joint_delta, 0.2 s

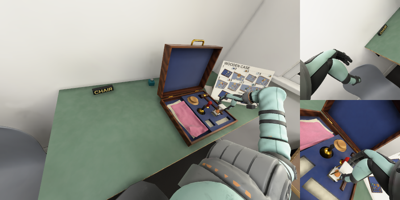R joints -27 49 79 87 113 -105 -1, 167 -719 113, 0 0 -100, 97 -26 0, 31, tips 13 15 105, 18 58 105, 3 59 105. L joints 40 63 16 131 106 -111 61, 482 283 261, 25 -9 -97, -91 33 -26, 49, tips 12 -8 105, 18 -70 105, 3 -70 105. Torso joints 152. Base. Head -41 35. Camera 187 -58 505, 46 -53 -71, -63 -76 16

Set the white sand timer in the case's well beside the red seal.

R510491490502479510493485t501519496i500489497m500494498 L500500500500500500500499t500501500i500500500m500500500
